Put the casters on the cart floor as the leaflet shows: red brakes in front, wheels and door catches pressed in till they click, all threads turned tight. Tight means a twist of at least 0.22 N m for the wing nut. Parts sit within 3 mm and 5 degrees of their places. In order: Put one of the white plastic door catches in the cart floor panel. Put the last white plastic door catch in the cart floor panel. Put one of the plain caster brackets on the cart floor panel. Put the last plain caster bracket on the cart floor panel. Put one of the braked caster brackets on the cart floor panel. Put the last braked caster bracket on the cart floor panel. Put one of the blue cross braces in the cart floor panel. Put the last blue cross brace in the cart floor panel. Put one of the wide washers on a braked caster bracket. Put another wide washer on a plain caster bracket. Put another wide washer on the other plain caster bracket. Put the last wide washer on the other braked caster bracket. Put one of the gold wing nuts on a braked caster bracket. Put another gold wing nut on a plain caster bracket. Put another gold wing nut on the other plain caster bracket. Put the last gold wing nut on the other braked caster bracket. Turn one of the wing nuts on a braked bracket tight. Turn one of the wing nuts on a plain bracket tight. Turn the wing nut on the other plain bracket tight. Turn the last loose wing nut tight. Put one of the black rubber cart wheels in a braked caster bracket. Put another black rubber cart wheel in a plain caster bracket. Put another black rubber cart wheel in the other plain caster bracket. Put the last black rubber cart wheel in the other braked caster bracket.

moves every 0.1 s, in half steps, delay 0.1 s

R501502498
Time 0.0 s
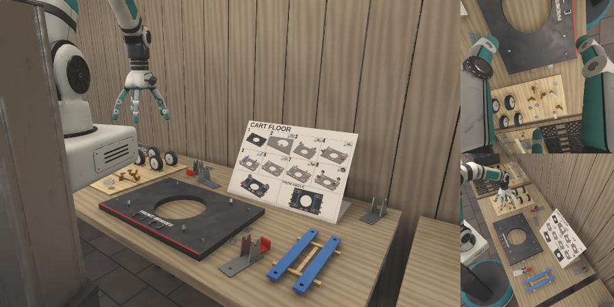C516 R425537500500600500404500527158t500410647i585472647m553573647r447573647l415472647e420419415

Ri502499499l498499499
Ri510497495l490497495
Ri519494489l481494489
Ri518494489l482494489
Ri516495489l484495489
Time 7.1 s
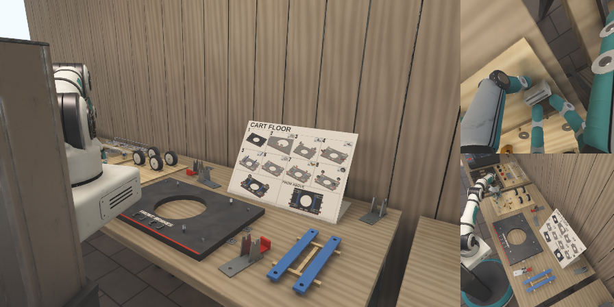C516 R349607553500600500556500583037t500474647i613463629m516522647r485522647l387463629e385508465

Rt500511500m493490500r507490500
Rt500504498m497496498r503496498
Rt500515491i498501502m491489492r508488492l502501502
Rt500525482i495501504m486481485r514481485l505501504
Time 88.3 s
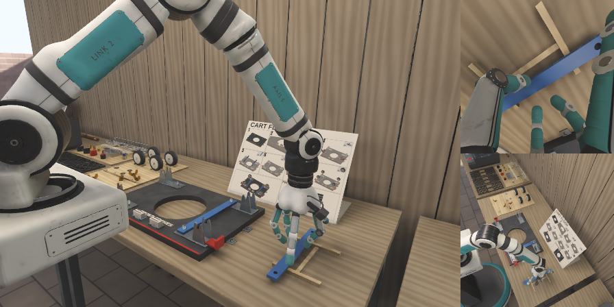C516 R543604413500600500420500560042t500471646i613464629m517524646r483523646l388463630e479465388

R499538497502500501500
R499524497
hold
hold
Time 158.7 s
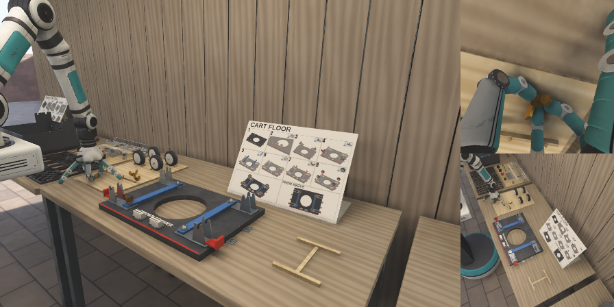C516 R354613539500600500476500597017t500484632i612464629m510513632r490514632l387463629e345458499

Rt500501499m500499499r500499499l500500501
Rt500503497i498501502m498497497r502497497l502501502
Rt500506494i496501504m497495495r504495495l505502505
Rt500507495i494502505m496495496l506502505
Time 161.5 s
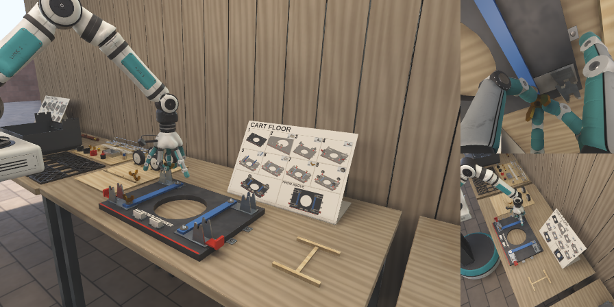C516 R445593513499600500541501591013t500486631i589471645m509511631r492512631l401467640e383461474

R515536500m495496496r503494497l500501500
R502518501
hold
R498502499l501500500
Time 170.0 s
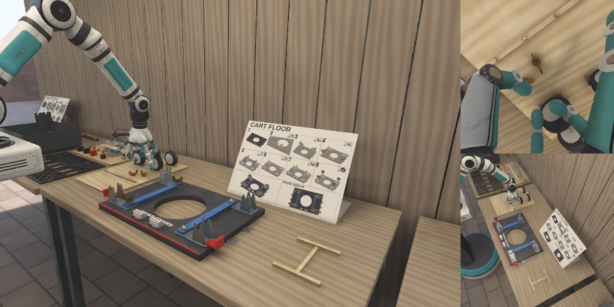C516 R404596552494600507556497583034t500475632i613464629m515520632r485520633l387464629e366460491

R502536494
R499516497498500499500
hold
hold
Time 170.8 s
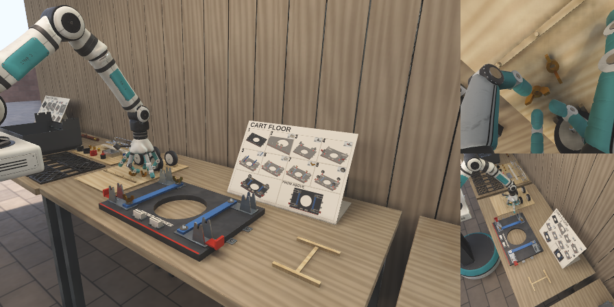C516 R406608550499600500562501579034t500475632i613464629m515520632r485520633l387463629e369467497

R500522500
R499508497
hold
hold
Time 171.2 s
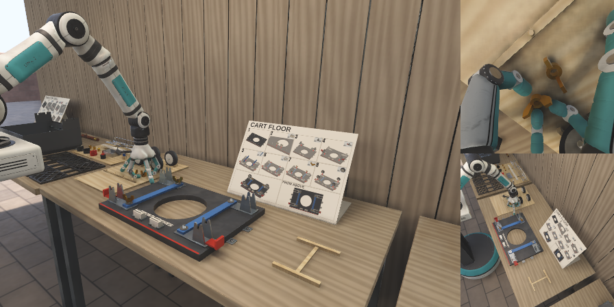C516 R406613550500600500564500577034t500475632i613464629m515520632r485520632l387463629e370470499

Rt500501500m499499500r501499500
Rt500505500m497497500r503496500
hold
Rm497496500r503496500
Rt500504500m497496500r503496500
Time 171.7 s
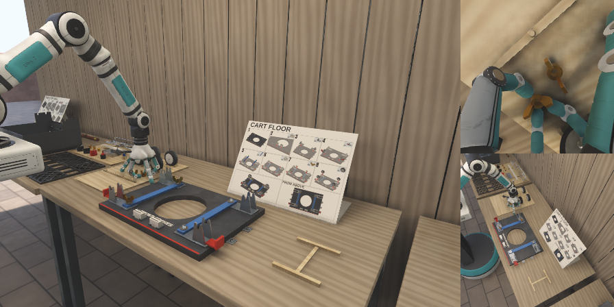C516 R406613550500600500564500577026t500479632i613464629m513517632r488517632l387463629e370470499

Rt500504500r503496500
Rm497496500r503496500
Rt500504500m497496500r503496500
Rt500504500r503496500
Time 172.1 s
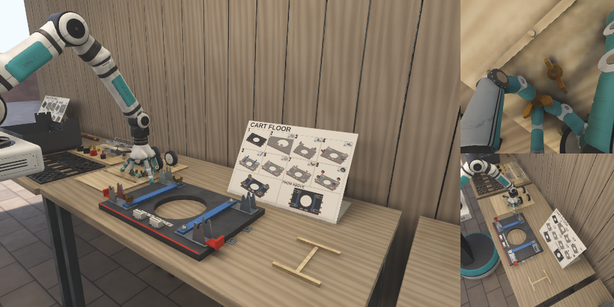C516 R406613550500600500564500577017t500483632i613464629m509513632r491513632l387463629e370470499

Rt500499500m501500500r500500501
Rt500502498i499500501m499498498r501498498l501500501
Rt500505496i497501503m497496496r503496496l504501504
Rt500508494i494502505m495494495r504494495l507502507
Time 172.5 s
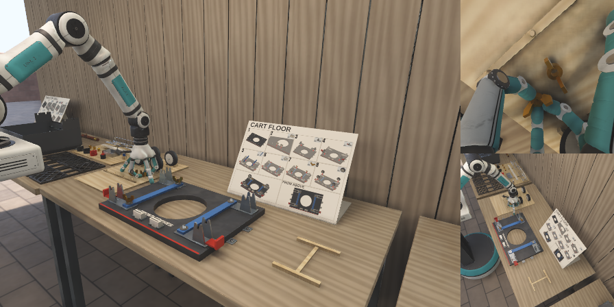C516 R406613550500600500564500577014t500484632i612464629m509512632r492511632l387463629e370470499

Rt500507495i494502505m496495496l507502506
Rt500506497i494502505m497495497r503496497l507502506
Rt500504498i494502505m498496498r502497498l506502505
Ri494502505l504501503
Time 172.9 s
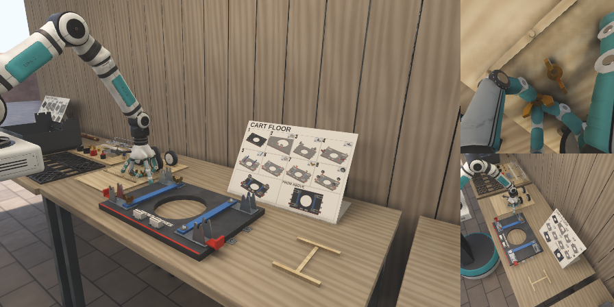C516 R406613550500600500564500577012t500485632i608465633m508512632r492511632l396466637e370470499

R501500498t500504497i494502505l503501502
R501490498t500505496i494502505r503497497
R502474496i494502505
R506446490i494502504r502497498l502501501
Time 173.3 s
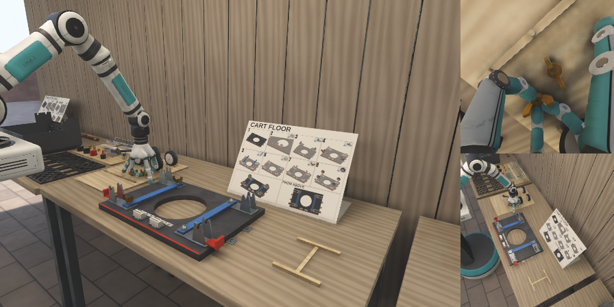C516 R406611550500600500564500577013t500485632i603467637m508512632r492511632l400467640e370469498

R514424476500502500500t500504497i494502504m498495497l503501502
R531424446t500505497l504501502
R547436418500502500500i495501503l504501502
R555458402t500504497
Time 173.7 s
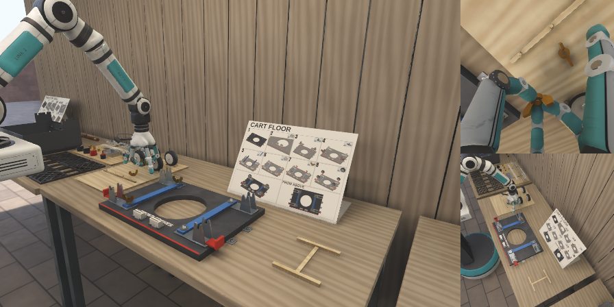C516 R411596541500600500565500576013t500485632i597469642m508512632r492511632l404469642e368460490

R559476397500504500500t500505496m497495496r503496497l503501502
R563492394t500506496i498501501m497494496l504501502
R565498393498504499500t500507495m496494495r504495496
R572502398l501501500
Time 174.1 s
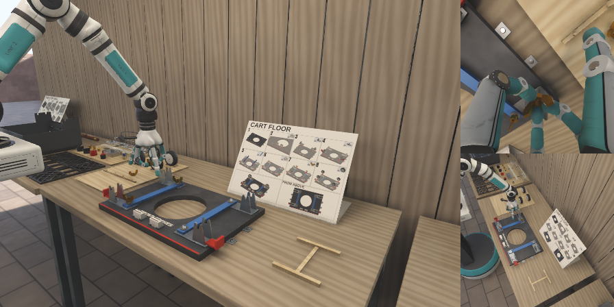C516 R424591519500600501566499575012t500485632i594469643m508512632r492511632l408470644e371453476

R578504404498504499500i499501500l501501500
R586504412l502501501
R593502419498504499500i498501501
R601502427498504499500i497501501
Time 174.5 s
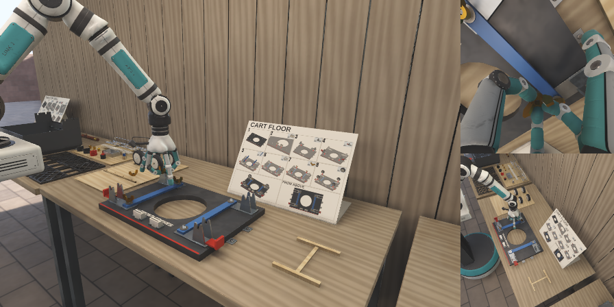C516 R442591499500600501568500573012t500485632i592471644m508512632r492511632l410471645e378454467

R604504435498504499500
R609504445
R613502456500504500500
R617502462
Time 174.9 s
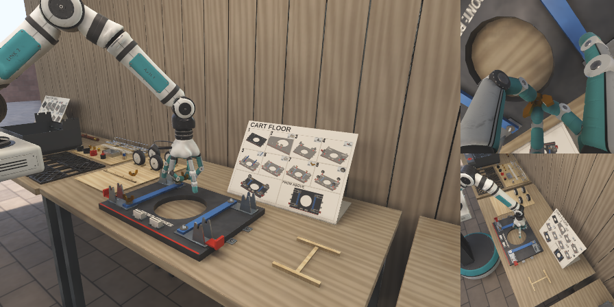C516 R465592485499600500570500571012t500485632i589471645m508512632r492511632l411471645e390462462

R618506464499502497500t500506496m497494496r503497497
R618512466499504497500t500506495m497494495r503496496
R612518468t500507495
R590532474501502498500r503496497
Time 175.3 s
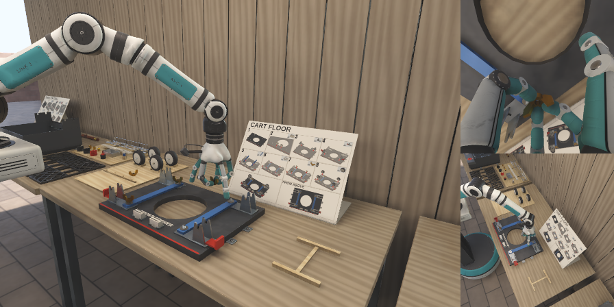C516 R491593478499600500572501569012t500485632i589471645m508512632r493511632l411471645e404478459

R563540483
R533536492
R512524496t500506496m497494496
R502512501
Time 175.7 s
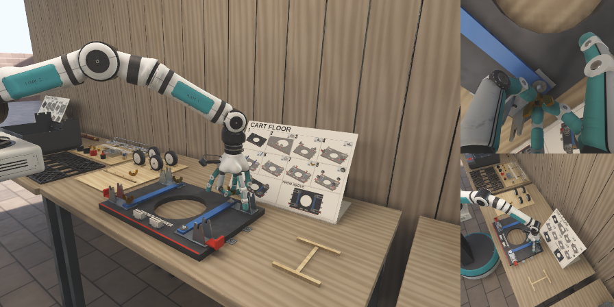C516 R503601474499600500572500569012t500485632i589471645m508512632r492511632l411471645e413495457

hold
R497500501t500504497m498495497r502498499
hold
hold
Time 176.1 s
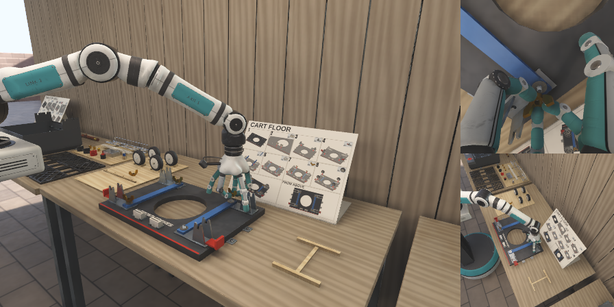C516 R504601474500600500572500569013t500485632i589471645m509512632r493511632l411471645e413496457

Rr502497498
R497502501
R495504502501502503500
R495508502502502505500
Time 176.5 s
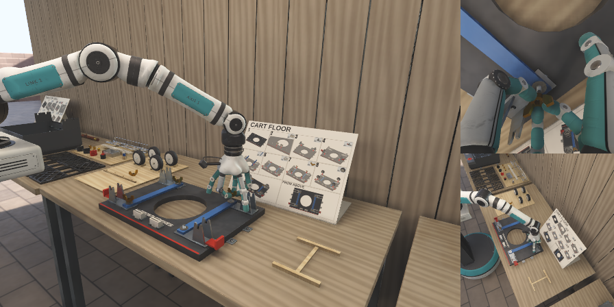C516 R503602475500600501572500569013t500485632i589471645m509512632r493511632l411471645e413496457

R496510500502500505500
R497510501
R497510501
R498510499
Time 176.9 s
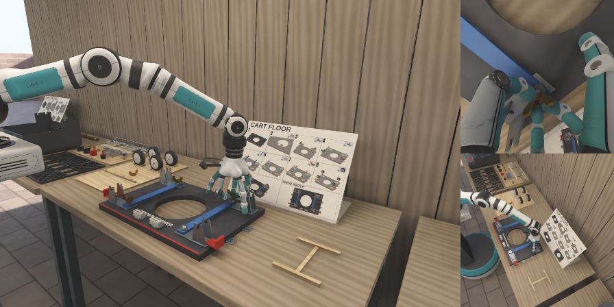C516 R503604475497600502573501569013t500485632i589471645m509512632r493511632l411471645e414498457

R498510499
R498510499
R498510499
R498508499
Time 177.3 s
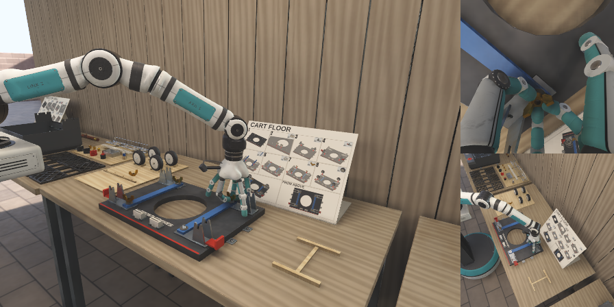C516 R503605475497600502573501569012t500484632i589471645m509511632r493510632l411471645e414499457

R498500499t500506496m496495496r501497498
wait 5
R500498500t500503498m498497498r501498499
Rt500501500m500499500r500499500
R498496499t500499500m500501500r500501500
R498494499m501501500r499501500
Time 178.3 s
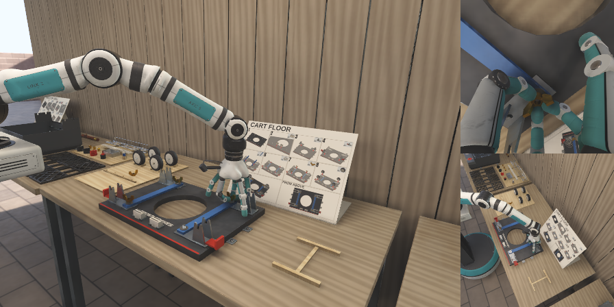C516 R503605475497600502573501569013t500484632i589471645m509511632r493510632l411471645e414499457

R500484500t500499499r499501499
R497468501500502500500t500499499m501501499r499501499
R486442507500506500500t500495500i504499498m503504500r497505500l496499498
R471424518500510500500t500492500i514495492m505507500r494508500l487496492
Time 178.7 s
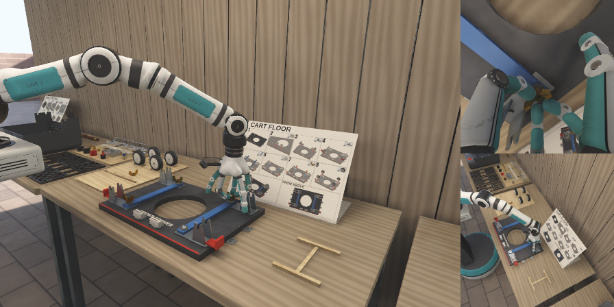C516 R503601475497600502573501568016t500483632i589471645m510512632r492512632l411471645e413497457

R440428540498518499500i516495491m504507501r494507501l485495491
R410450561498528499500t500497500i513495492r496505501l485495490
R397472572499532502500i511496492l488496491
R394488573499534502500i508497493m501501500l491497493
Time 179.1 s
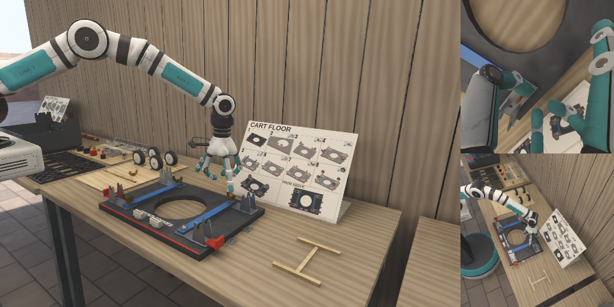C516 R491587484498600501582501557032t500475632i604467637m514519632r486519632l397467637e404478460

R392498575497538501500i506498494l494498495
R392500575498540499500i503499497
R392502575500540500500i504499496
R392500573499540502500i504499496
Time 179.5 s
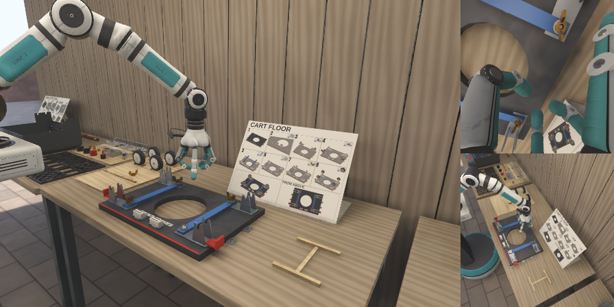C516 R467585500499600500595501532033t500475632i609465633m515520632r486520632l388464630e391465467

R394500573499542502500
R394502573500542500500
R392502575500542500500
R392500575500542500500
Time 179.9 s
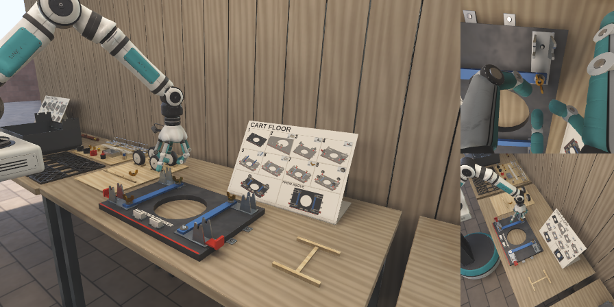C516 R444585517499600500600501501033t500475632i609465632m515520632r486520632l387464629e379458474

R394500573500540500500
R394502573500540500500
R394506573502538501500
R394512573502536501500
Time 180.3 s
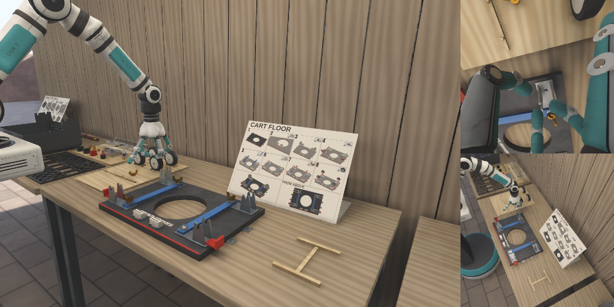C516 R421585533500600499596500471033t500475632i609465632m515520632r486520632l387464629e368454480

R398528571500534500500
R407546564500530500500
R436564545502520501500
R464572524502512501500
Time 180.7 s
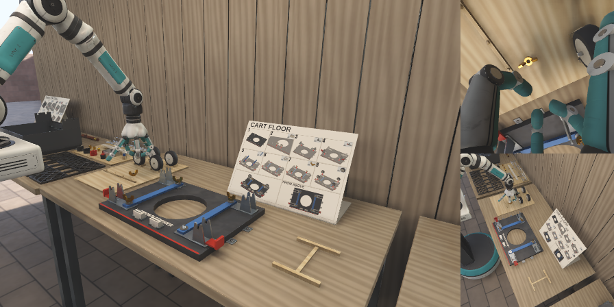C516 R399591549501600499585499447033t500475632i609465632m515520632r486520632l387464629e360456489

R486558507
R497534501502502501500
R501514498
hold
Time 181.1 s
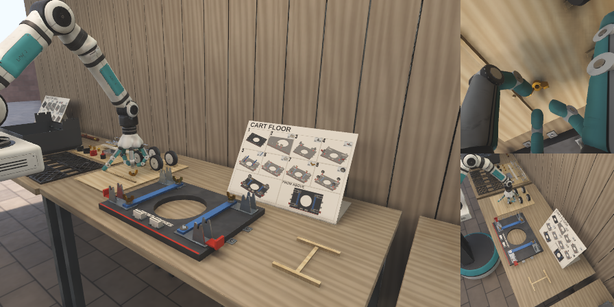C516 R394603552500600500582499443033t500475632i609465632m515520632r486520632l387464629e362462496

hold
hold
hold
R501522498
R500544496500498500500
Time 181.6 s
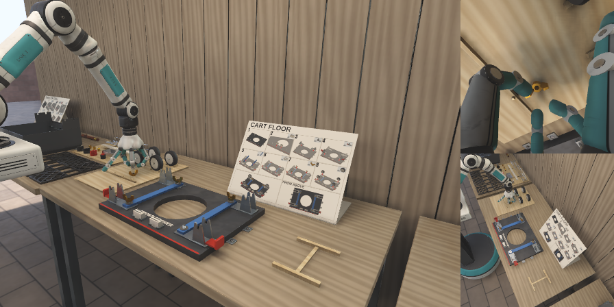C516 R394603552500600500582500443033t500475632i609465632m515520632r486520632l387464629e362462496

R499550497
R501540498
R501522498
R499508497
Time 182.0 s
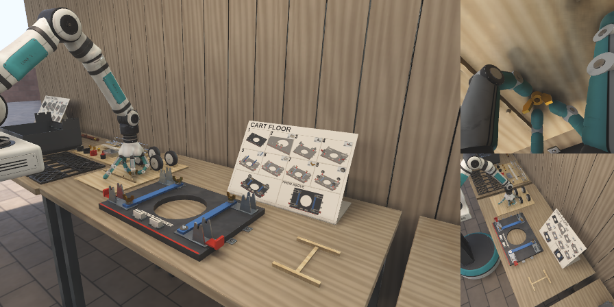C516 R394612552500600500582500443033t500475632i609465632m515520632r486520632l387464629e364467500

Ri506498495
Ri504499496
Rt500501500i503499497m499499500r501499500
Rt500504500m497496500r503496500
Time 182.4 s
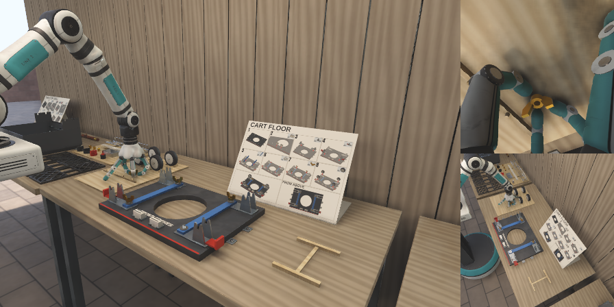C516 R394613552500600500582500443033t500476632i612464630m515520632r486520632l387464629e365468501

hold
Rt500504500m497496500r503496500
Rt500504500m497496500r503496500
Rt500504500m497496500r503496500
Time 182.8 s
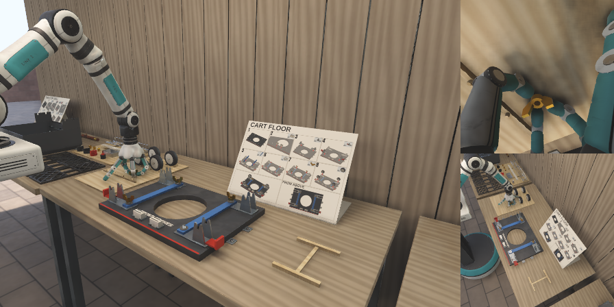C516 R394613552500600500582500443025t500479632i613463629m512517632r488516632l387464629e364468501

Rt500504500m497496500r503496500
Rt500504500m497496500r503496500
Rt500504500m497496500r503496500
Rt500501499i499500501m499499499r500499499
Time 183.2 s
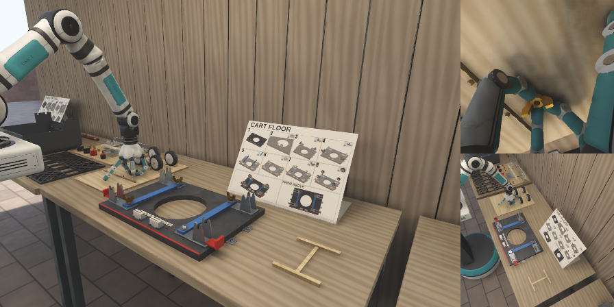C516 R394613552500600500582500443015t500484632i613463629m509512633r491512633l387464629e364468501

Rt500504497i495501504m498497497r502497497l502501502
Rt500506494i494502505m496495494r504495494l506502505
Rt500507494i494502505l508502506
Rt500507495i494502505m496494496r504495496l506502505
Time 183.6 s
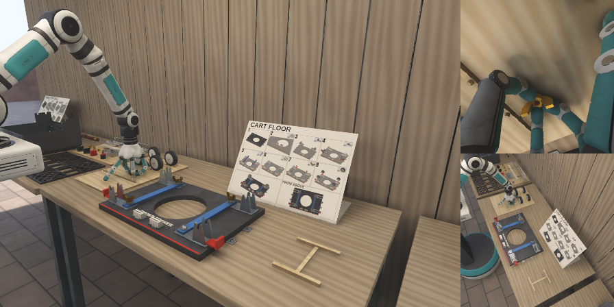C516 R394613552500600500582500443013t500485632i609464632m508512632r492511632l389464631e365468501

Ri494502505l506502505
Ri494502505l506502505
Ri494502505
R501502498
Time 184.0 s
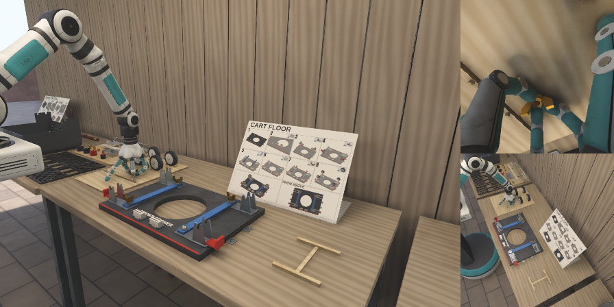C516 R394613552500600500582500443012t500485631i606465635m508511632r492511632l393466635e364467501

R501492498i494502505l506502505
R501474498
R499440497i495502504l506502504
R502412494i498501502l503501502
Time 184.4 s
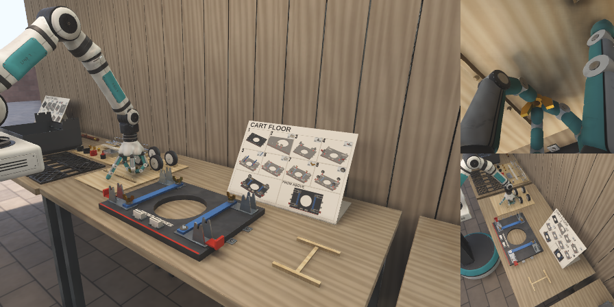C516 R394609552500600500582500443012t500485631i601467639m508511632r492511632l399467639e364466499

R516400472500494500500
R533408446499486502500l503501501
R550436419499480502500
R563468398500474500500
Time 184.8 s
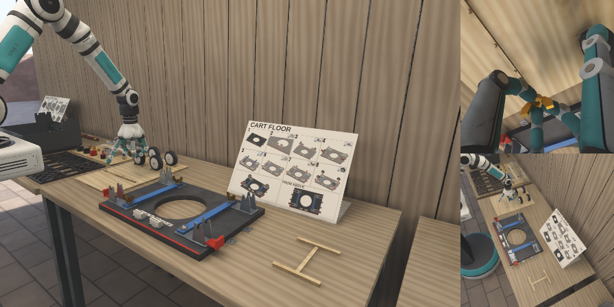C516 R399588544500600501586500449012t500485631i598468641m508511632r492511632l403469641e359454487

R570488388500472500500r505495496l505501503
R572498387498470499500l506502503
R572504387498468499500
R570508388498468499500
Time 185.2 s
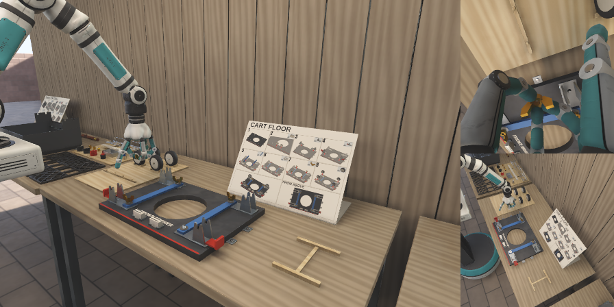C516 R414585520500600501595501469012t500485632i598469642m508511632r492511632l408470644e363449474

R570508388498466499500
R572506387498464499500
R572506387498464499500
R570508388499464497500
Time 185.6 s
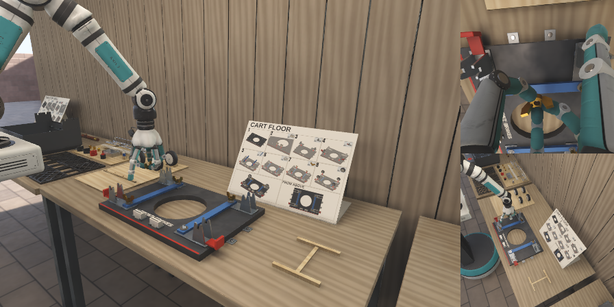C516 R429586496499600501600501495012t500485632i598469642m508511632r492511632l410471645e369448464

R570508388499466497500
R572506387498466499500
R572506387498466499500
R570508386498466499500
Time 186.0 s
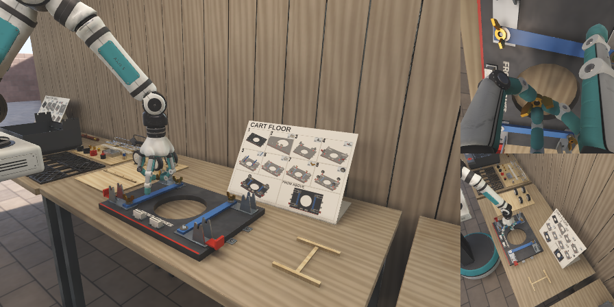C516 R444587472499600501598500521012t500485632i598469642m508511632r492511632l410471645e376450455

R570510386498468499500
R571512389498470499500
R571520391499472497500
R567530395499474497500
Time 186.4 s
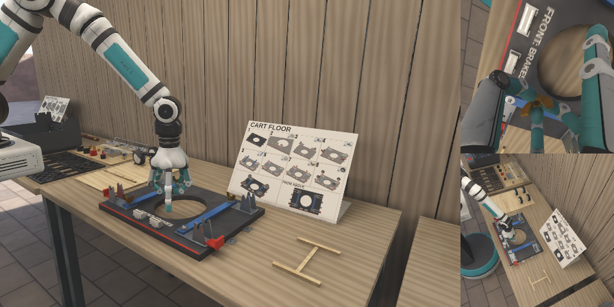C516 R460589447499600501590500543012t500485632i598469642m508511632r492511632l410471645e385455445

R551546417498480499500
R535556445498486499500
R518548473
R506530492
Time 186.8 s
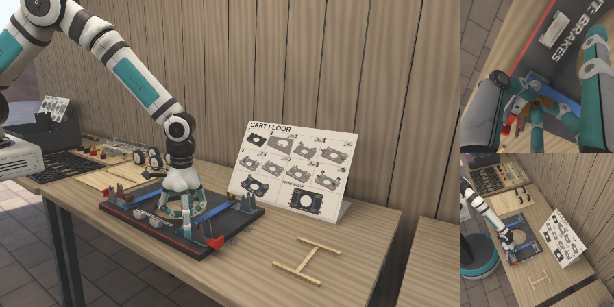C516 R469599431499600501583500555012t500485632i598469642m508511632r492511632l410471645e396465437

R500514500
hold
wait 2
R497504501
R497508501
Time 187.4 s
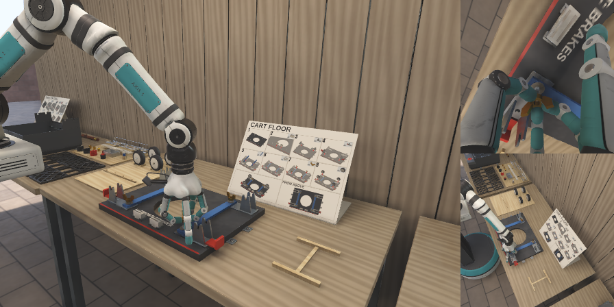C516 R470601431500600500584500555012t500485632i598469642m508511632r492511632l410471645e398467437

R497512501499500502500
R500512500
R500510500
R500510500
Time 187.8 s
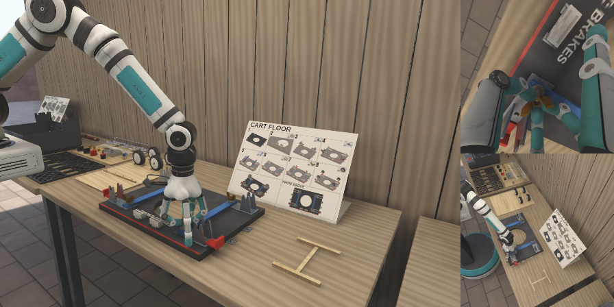C516 R470603431499600500584501555012t500485632i598469642m508511632r492511632l410471645e399468437

R497512501
R497512501
R500510500
R500510500
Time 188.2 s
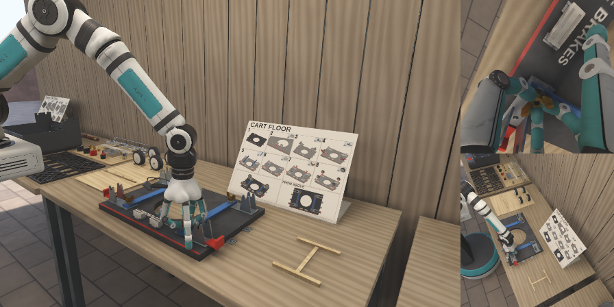C516 R469605431499600500584501555012t500485632i598469642m508511632r492511632l410471645e400469437

R500502500m496494495r504496497l501500500
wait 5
R500500500t500507496m497495496
R500498500t500503498i501500499m498498498r502498499
R500498500t500500499i501500500m499500500r500500499
